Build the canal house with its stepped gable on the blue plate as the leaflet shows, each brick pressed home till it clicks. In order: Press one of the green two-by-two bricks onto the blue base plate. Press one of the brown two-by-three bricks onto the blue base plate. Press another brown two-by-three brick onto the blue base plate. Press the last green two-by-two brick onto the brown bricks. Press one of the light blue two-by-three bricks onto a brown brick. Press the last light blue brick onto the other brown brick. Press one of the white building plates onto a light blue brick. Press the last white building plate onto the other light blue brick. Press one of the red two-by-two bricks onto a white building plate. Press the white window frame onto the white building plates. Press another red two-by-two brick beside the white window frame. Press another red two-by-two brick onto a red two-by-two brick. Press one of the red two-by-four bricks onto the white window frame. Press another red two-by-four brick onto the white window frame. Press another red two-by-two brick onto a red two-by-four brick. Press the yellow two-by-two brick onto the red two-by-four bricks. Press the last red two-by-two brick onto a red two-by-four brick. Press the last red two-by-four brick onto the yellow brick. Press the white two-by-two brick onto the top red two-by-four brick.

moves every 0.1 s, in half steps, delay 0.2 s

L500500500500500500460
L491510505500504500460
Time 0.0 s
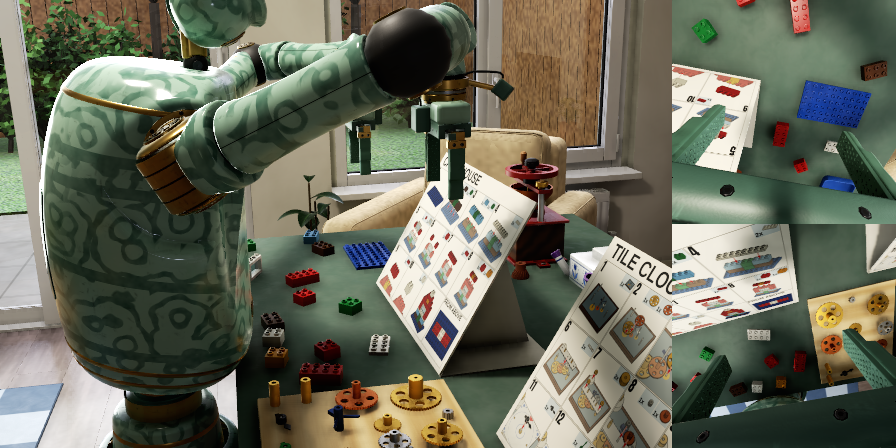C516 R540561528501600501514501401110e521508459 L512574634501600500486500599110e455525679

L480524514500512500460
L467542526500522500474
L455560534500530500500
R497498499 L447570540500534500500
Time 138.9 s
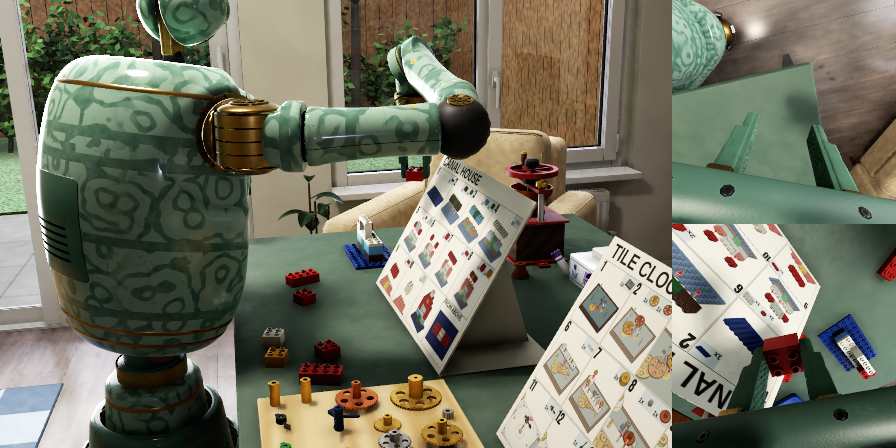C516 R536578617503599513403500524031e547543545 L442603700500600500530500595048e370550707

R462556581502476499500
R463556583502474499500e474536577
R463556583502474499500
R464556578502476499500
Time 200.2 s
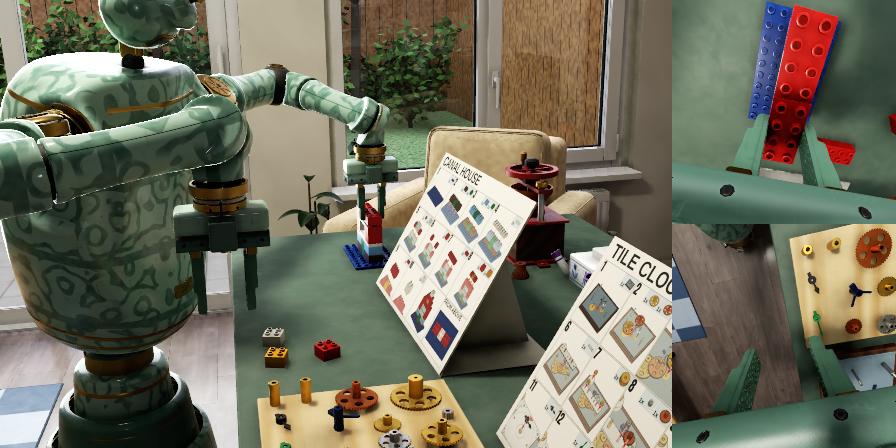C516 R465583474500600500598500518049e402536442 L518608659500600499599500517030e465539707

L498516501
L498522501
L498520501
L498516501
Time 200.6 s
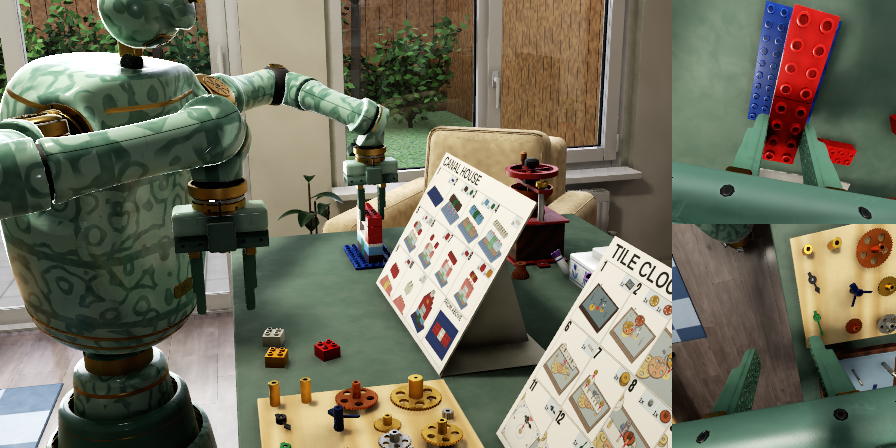C516 R465583474500600500598500518049e402536442 L518609659501600499599499517030e465539707

L500504500
L500494500
L500492500
L498492501
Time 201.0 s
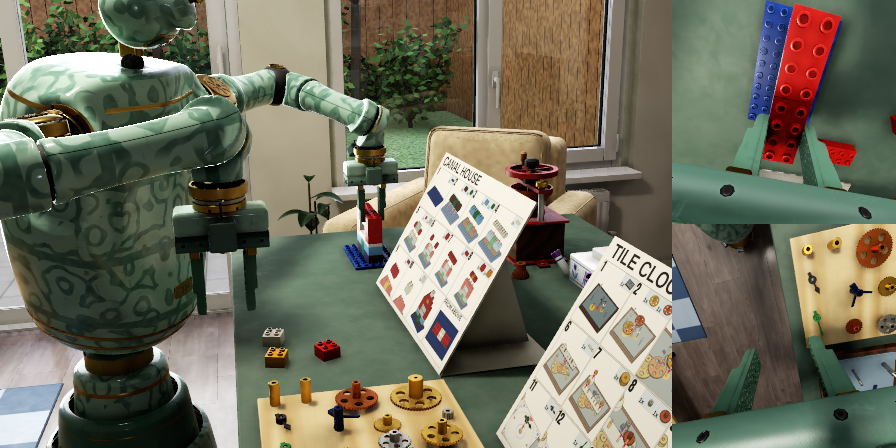C516 R465583474500600500598500518049e402537442 L518609659500600499599500517030e465539707

hold
hold
L500502500
L500506500500500500518
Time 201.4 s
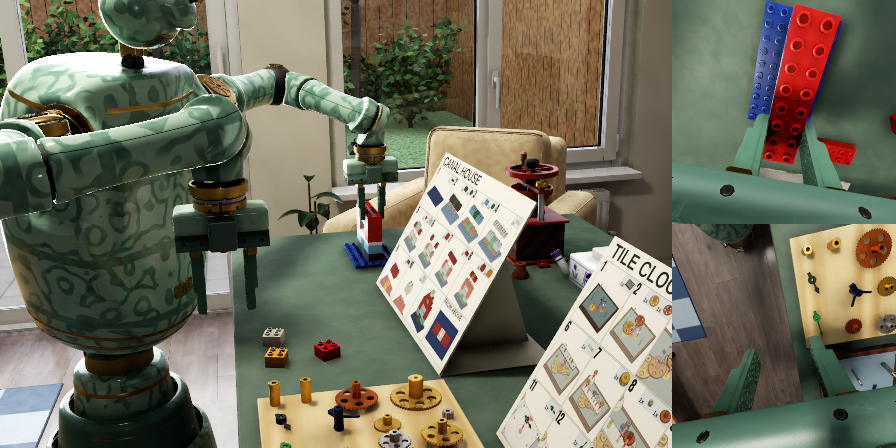C516 R465583474500600500598500518049e401536442 L518608659500600499599500517030e465539707

hold
L498500501
hold
L498496501
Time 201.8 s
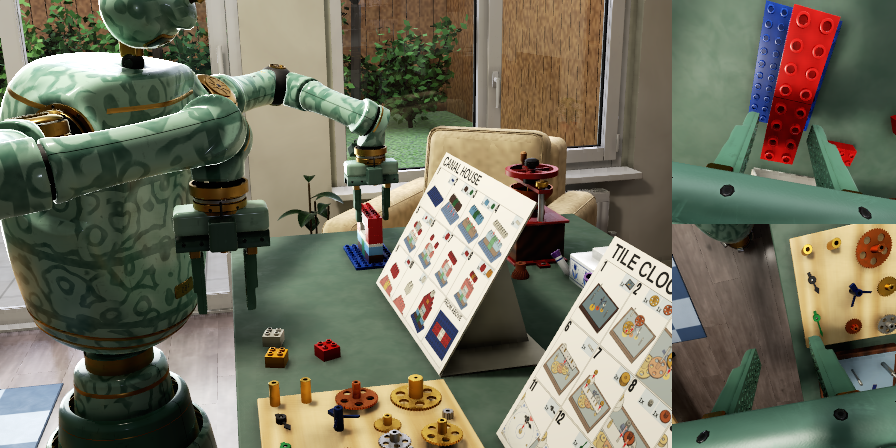C516 R465583474500600500598500518049e401536442 L518609659500600499599500517048e465539707

L500476500
L499458496500502500500
L495462481500506500500
L493478460500512500500
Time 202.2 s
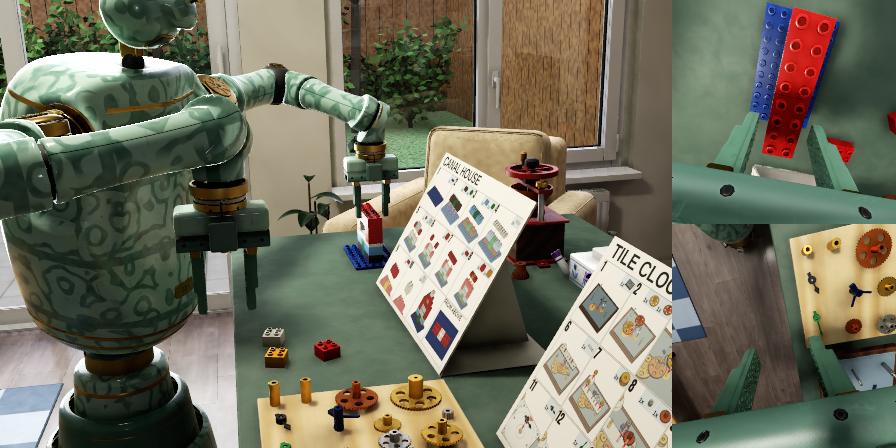C516 R465583474500600500598500518049e402536442 L518604658500600499599500516048e464538707

L488492434500520500500
L484504414500526500500
L481510405500528500500
L481514400500528500500
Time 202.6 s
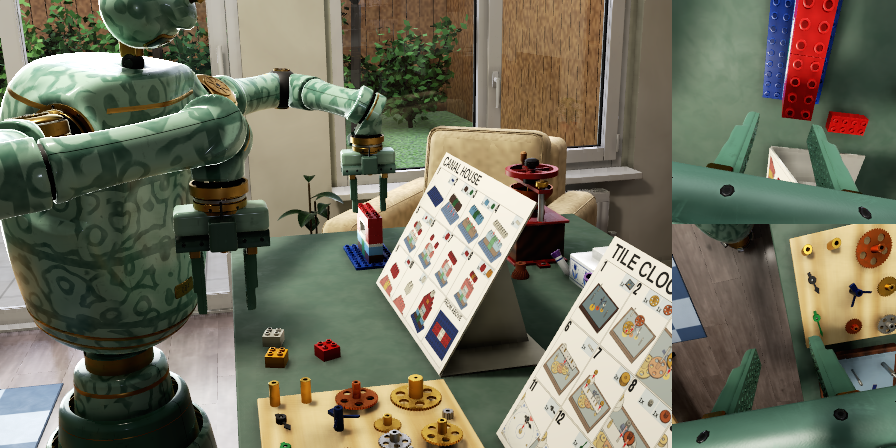C516 R465583474500600500598500518049e402536442 L515602645500600499600500502048e471543704

L481516400500528500500e570546448
L479516401500528500500e569542439
L479516401498530501500e564546433
L479516401498530501500
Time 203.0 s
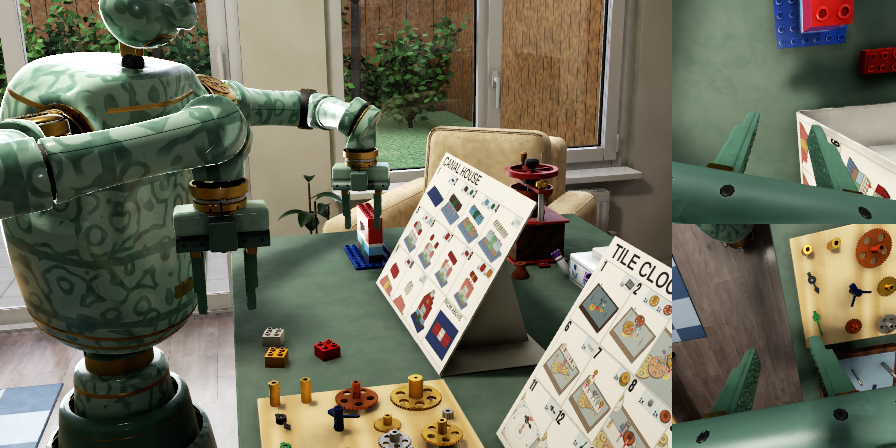C516 R465583474500600500598500518049e402536442 L511605623500600500598499481048e486554692

L481516400500528500500
L479516401500528500500
L480516403500528500500
L479516401497530499500
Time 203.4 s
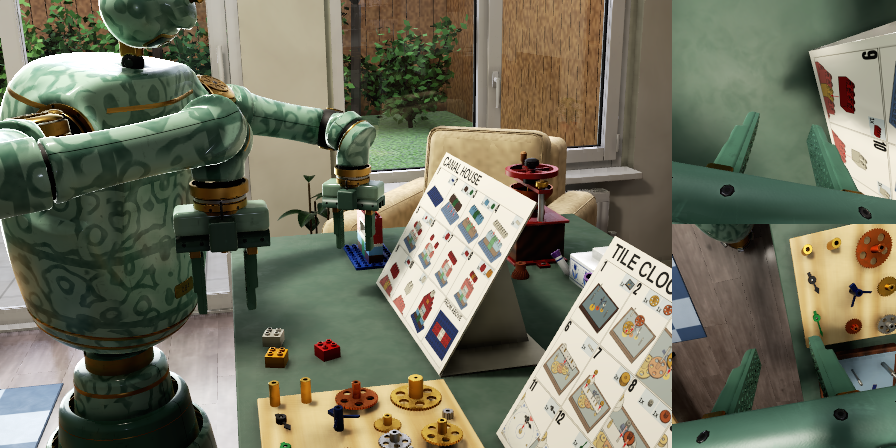C516 R465583474500600500598500518049e402536442 L506609601500600500592500460048e499563673

L481516400497530499500
L479516401500530500500e521532398
L480516403500528500500
L479516401498528501500
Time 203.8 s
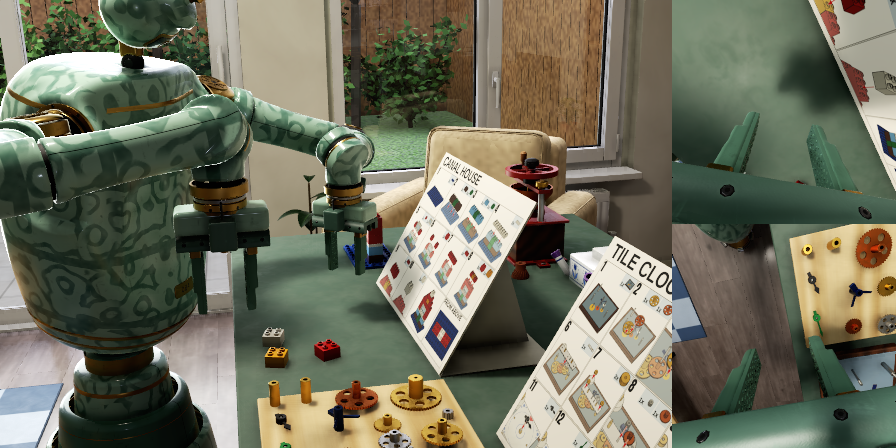C516 R465583474500600500598500518049e402536442 L502612580500600500580500440048e506569651

L480516403497528499500
L482518402499528498500
L481520405500528500500e481528405
L482520413498526501500
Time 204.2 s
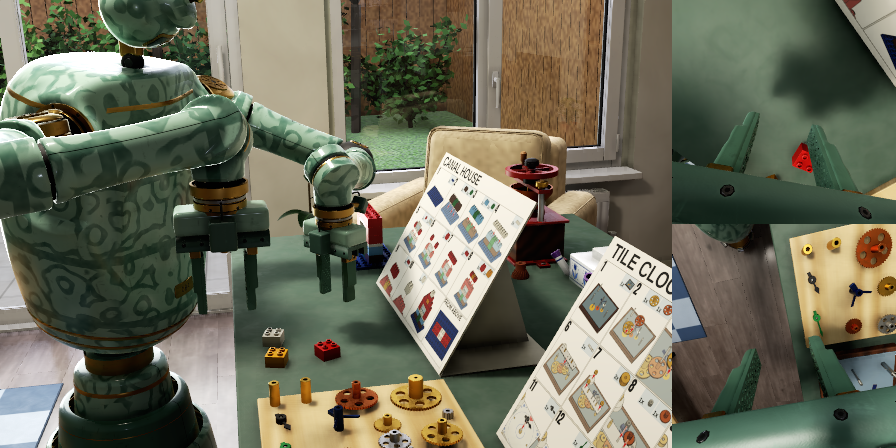C516 R465583474500600500598500518049e402536442 L497616558500600500565500424048e506574629

L488520434497520499500
L492520456497516499500
L496514478
hold
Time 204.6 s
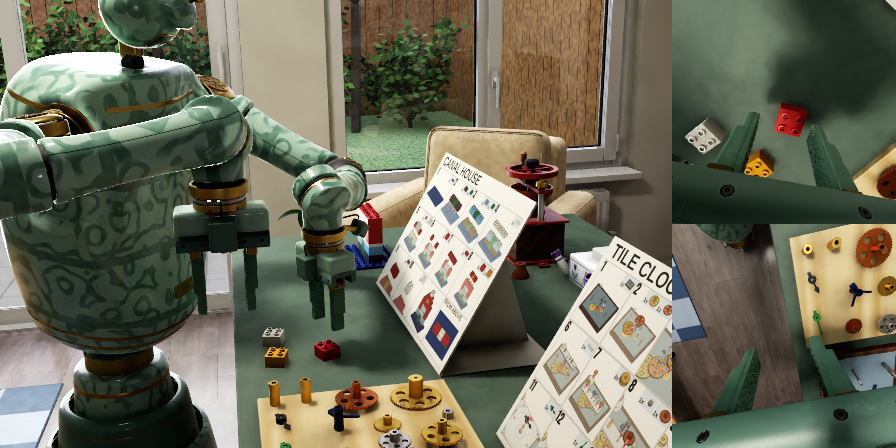C516 R465583474500600500598500518049e402536442 L494621542500600500552500414048e501578614

hold
hold
hold
L497518499
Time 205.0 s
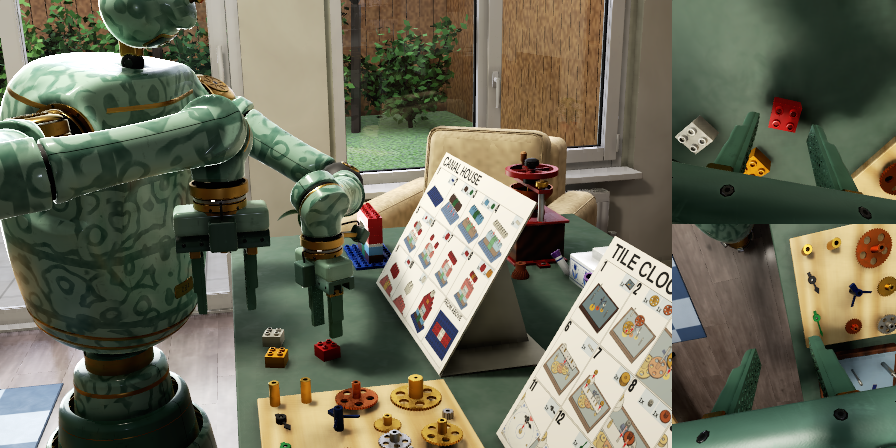C516 R465583474500600500598500518049e402536442 L494621542500600500551500414048e501579613

L497536497
L497542497
L499540498500502500500e478530500
L500524500
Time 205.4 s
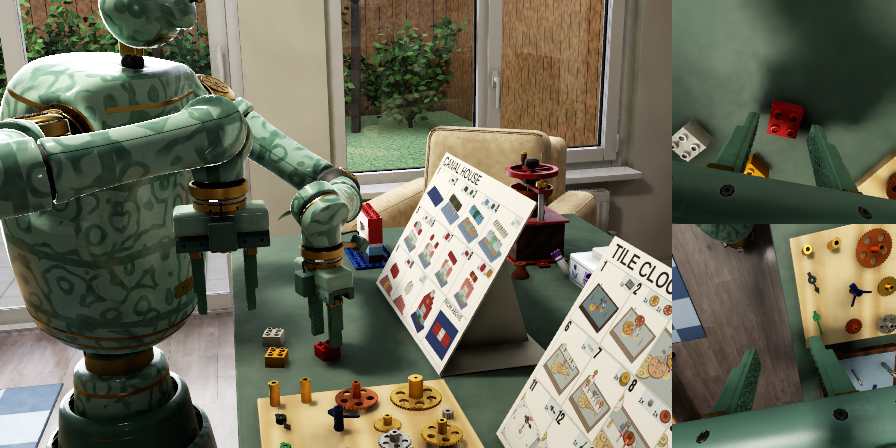C516 R465583474500600500598500518049e401536442 L493628541500600500551500414048e498583613

L498506501
hold
L498500501500500500460
L500498500500500500460
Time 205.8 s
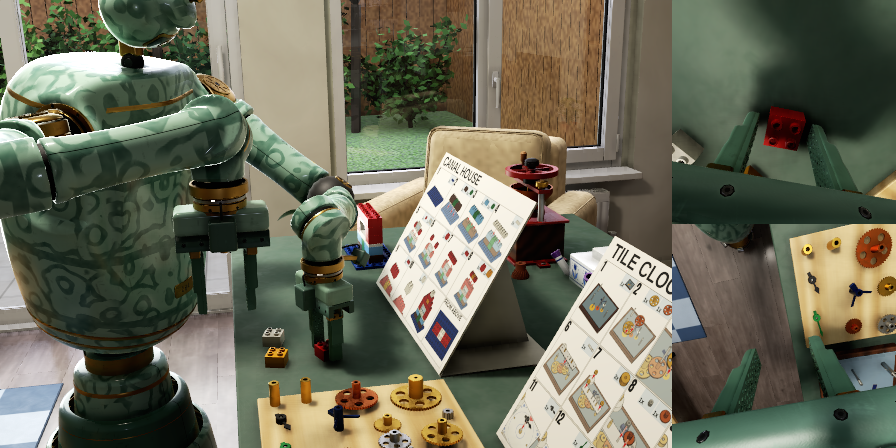C516 R465583474500600500598500518049e401536442 L493631541500600500551500414048e496586613

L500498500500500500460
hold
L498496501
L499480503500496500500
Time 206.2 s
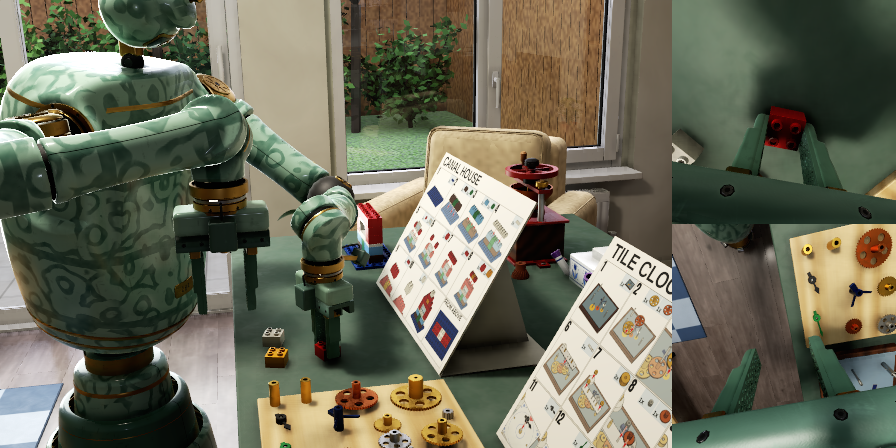C516 R465583474500600500598500518049e401536442 L494631541500600500551500414030e496585613

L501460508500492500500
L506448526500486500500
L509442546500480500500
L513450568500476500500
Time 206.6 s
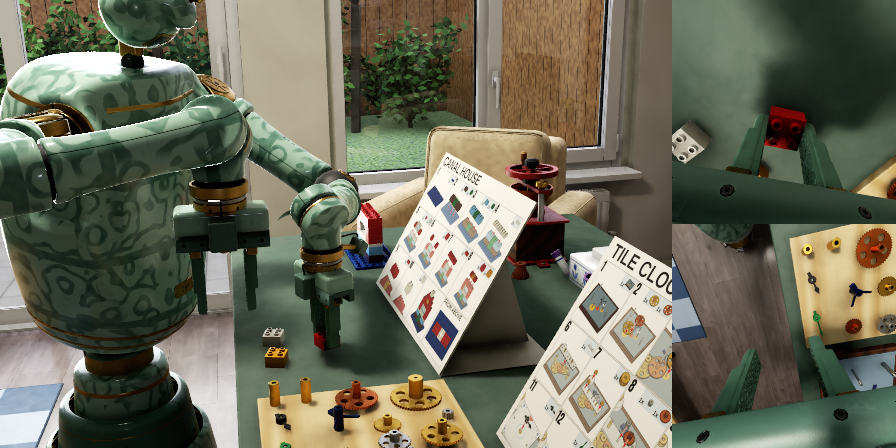C516 R465583474500600500598500518049e401536442 L494624543500600499556499417031e500581615

L517460588501474502500e530468583
L518472596501474502500e520476591
L519478600503472501500e511476596
L520482602503472501500
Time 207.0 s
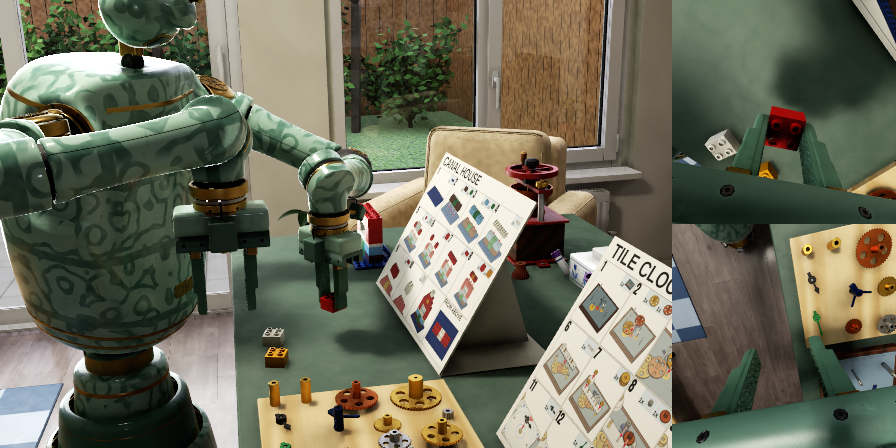C516 R465583474500600500598500518049e401536442 L498615561500600499570499429030e507574632

L519484600501472502500
L518484598501472502500
L519482600503472501500
L520482602502472499500e470476599
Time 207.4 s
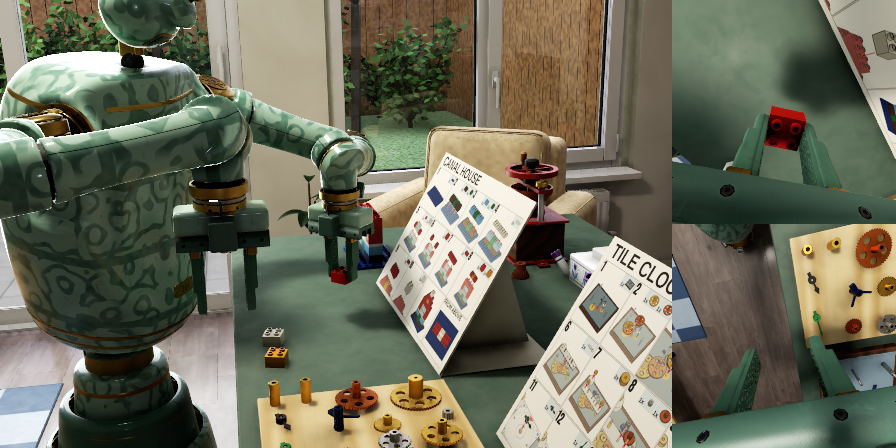C516 R465583474500600500598500518049e401536442 L502611582500600499584499445030e506568654

L518484602500472500500e461478599
L517484601501472502500e455472594
L519482600503472501500
L519482600502472499500
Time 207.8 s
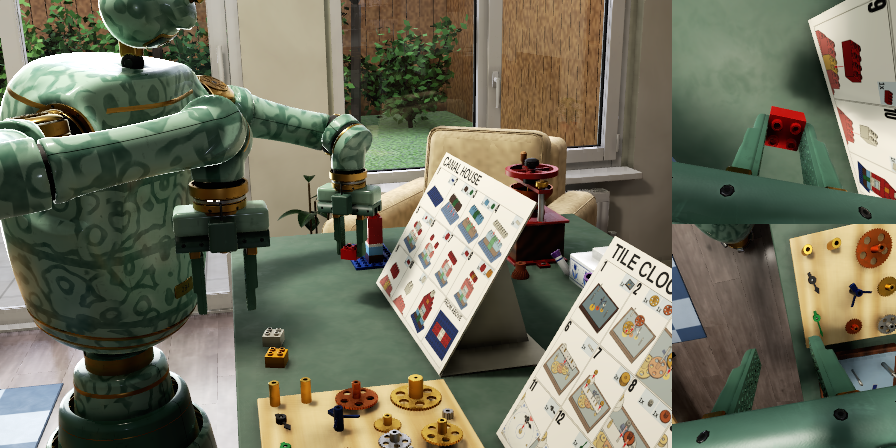C516 R465583474500600500598500518049e401536442 L507607604500600499593500464030e498562676

L519484600500474500500
L519484600500474500500
L518484598502472499500
L519484600503472501500
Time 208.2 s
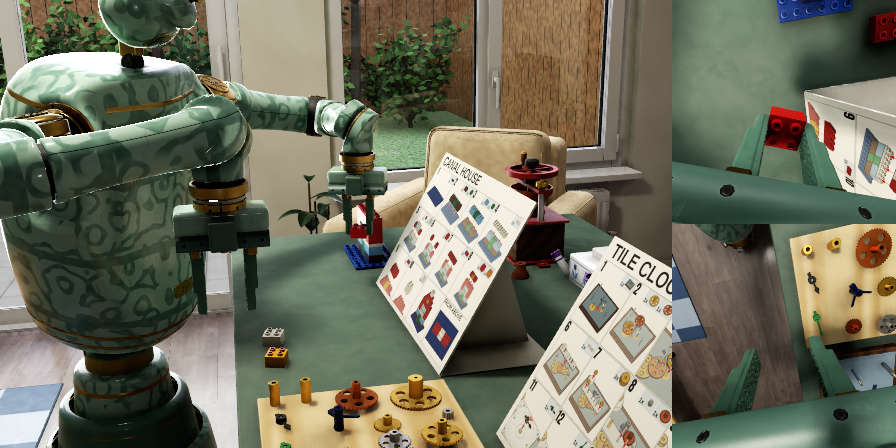C516 R465583474500600500598500518049e401536442 L511604626500600499599500484030e485553694

L518484598501474502500
L517486594500474500500
L517488588502476499500
L512498570502480499500
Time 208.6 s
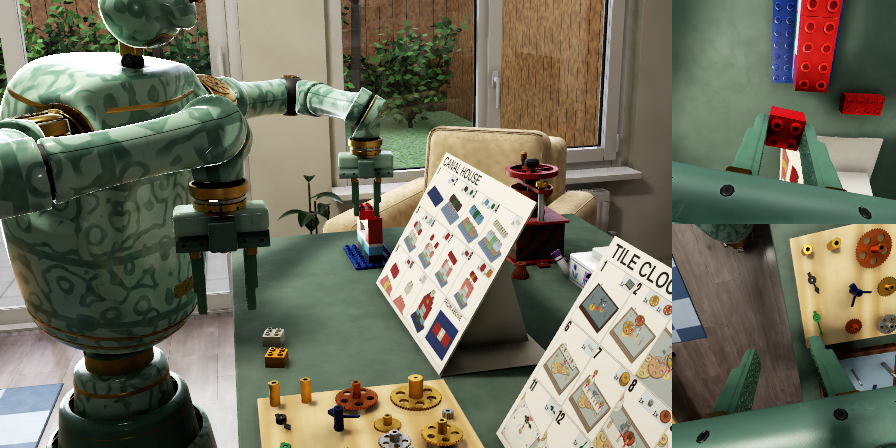C516 R465583474500600500598500518049e401536442 L516601647500600499600500505030e470542704

L509504550500486500500
L506504526500492500500
hold
hold
